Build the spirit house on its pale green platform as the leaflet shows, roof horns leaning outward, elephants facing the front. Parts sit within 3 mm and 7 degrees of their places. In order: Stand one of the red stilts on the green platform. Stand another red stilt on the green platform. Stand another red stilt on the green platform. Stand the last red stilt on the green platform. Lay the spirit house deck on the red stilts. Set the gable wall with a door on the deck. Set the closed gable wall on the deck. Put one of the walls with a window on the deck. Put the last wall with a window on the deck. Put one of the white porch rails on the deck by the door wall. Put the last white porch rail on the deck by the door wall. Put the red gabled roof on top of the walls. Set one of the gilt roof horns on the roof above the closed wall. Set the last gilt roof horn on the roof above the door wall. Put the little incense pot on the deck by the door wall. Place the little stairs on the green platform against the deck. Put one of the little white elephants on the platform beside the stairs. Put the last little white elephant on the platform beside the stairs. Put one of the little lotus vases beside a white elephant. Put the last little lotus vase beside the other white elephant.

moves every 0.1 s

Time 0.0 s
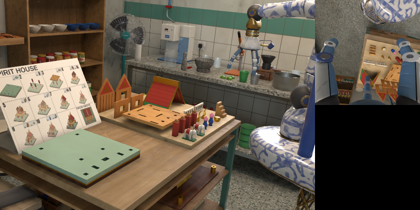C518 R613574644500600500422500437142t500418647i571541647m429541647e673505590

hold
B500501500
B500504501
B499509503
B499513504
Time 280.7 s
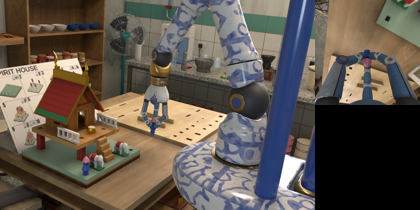C518 R507613543496600500420497560009t500487646i510506646m488506646e544489503

R460500458
R464500462
R469501467
R479505478
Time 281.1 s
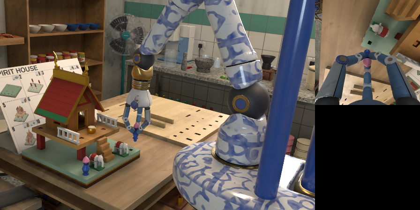C518 R492613527496600500420497560009t500487646i510506646m488506646e538489496

R488510488
R495509495
R498505498i491495495m510495494
R500502500
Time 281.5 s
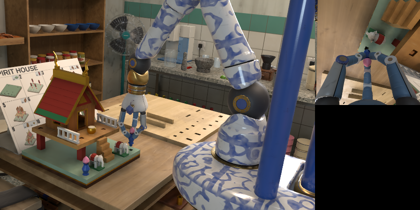C518 R490616525495600500420497560009t500487646i511506646m489506646e535490496

hold
hold
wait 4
R500501500
R500503499500500499500
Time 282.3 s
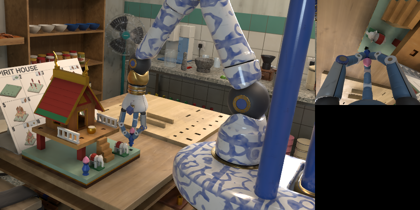C518 R490617525495600500420497560009t500487646i511506646m489506646e535490497

R500504499500500498500
R499504499500500498500
R499505499
R500505499500500499500
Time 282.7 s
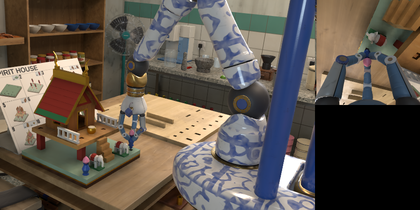C518 R490619525498600500420498560009t500487646i511506646m489506646e533492497

R500505500
R500504500
R500505500
R500505500
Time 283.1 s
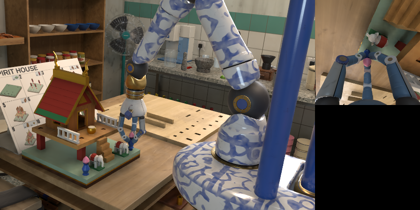C518 R490621525498600499420499560009t500487646i511506646m489506646e531493498

R500505500
R500504500
R501503500
hold
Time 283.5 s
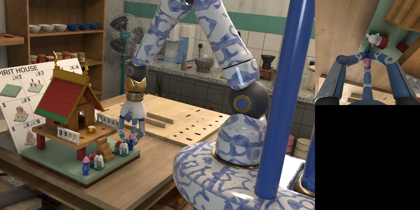C518 R490623525498600500420499560009t500487646i511506646m489506646e530494498

R500501500
hold
hold
R500499500t500504498i496497498m505497498
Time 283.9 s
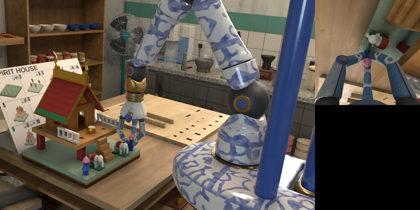C518 R490623525498600500420499560009t500487646i511506646m489506646e530494499

Rt500501500i499500500m501500500
R500499500t500499500i501501500m499500500
Rt500498500i501501500m499501500
Rt500498499i502501499m498501499
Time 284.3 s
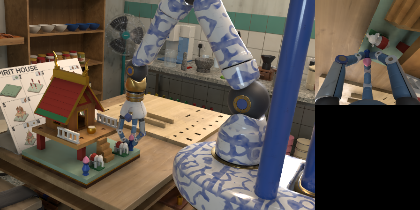C518 R490623525498600500420499560013t500485646i512507646m487507646e530494498

Rt500497500i502501500m498501500
Rt500493500i507504500m494504500
hold
hold
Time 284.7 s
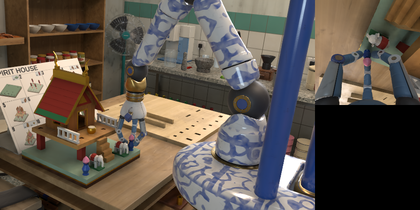C518 R490623525498600500420499560025t500478646i518510646m482510646e530494498

R501489500i503502500
R501478500
R504473498m499500500
R508473495t500496501i503502501m496502501
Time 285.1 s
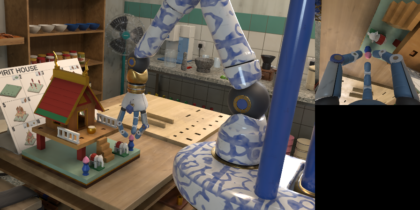C518 R491614524498600500420499560029t500478646i520511646m481511646e535490495

R517469490t500491501i508505501m492505501
R525464485t500486500i512507500m487507500
R531463480t500483500i515509500m485509500
R531467478t500482500i516509500m484509500
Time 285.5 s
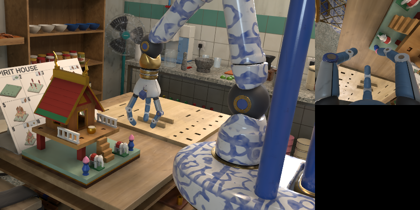C518 R502600518497600500420498560060t500461647i533519647m467519647e550482486

R526475482t500482500i517510500m483510500
R519483488t500482500i517510500m483510500
R511491494t500482500i517510500m483510500
R505495497t500482500i516510500m484509500
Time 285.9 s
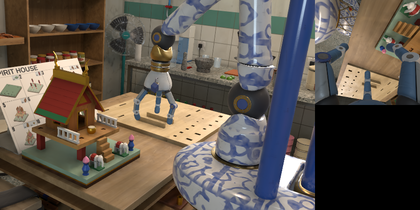C518 R509593513498600500420498560106t500439647i553530647m447531647e563479478

R502498499t500481499i516509499m484509499
Rt500483499i516509499m484509499
Rt500490500
Rt500494501
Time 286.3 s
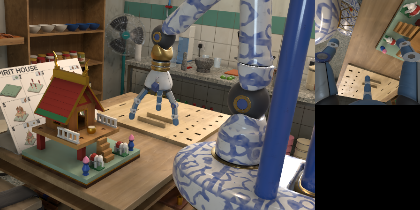C518 R509593513498600499420499560142t500420647i571541646m429541646e563479478

Rt500497500
Rt500499499
Rt500500499
hold
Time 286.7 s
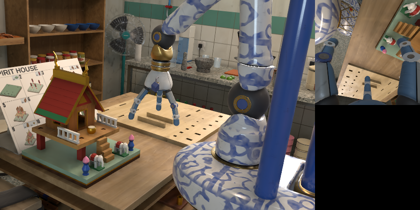C518 R509593513498600499420499560142t500418646i571541646m429541646e563479478

hold
hold
hold
hold
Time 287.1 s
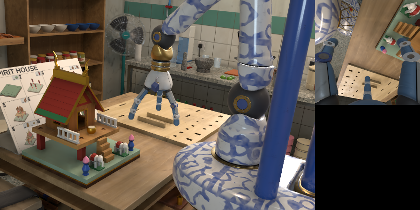C518 R509593513498600499420499560142t500418646i571541646m429541646e563479478

hold
hold
hold
hold
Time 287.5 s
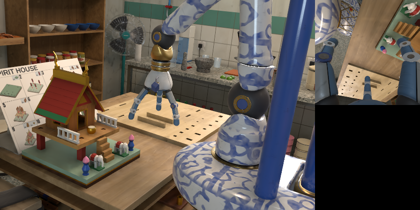C518 R509593513498600499420499560142t500418646i571541646m429541646e563479478

done
